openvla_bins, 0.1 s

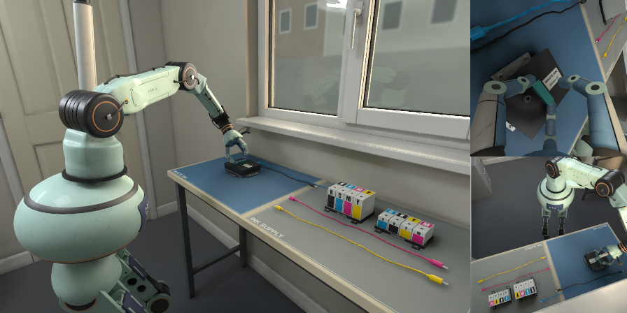R 38 12 1231, 45 85 -27, -48 -2 -88, 48, tips 0 -32 146, 22 13 144, -30 24 146. Base. Camera 458, -3 -95 -31

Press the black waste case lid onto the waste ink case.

128 128 127 127 127 129 59 128 128 128 128 128 128 128 128 128 128 128 128
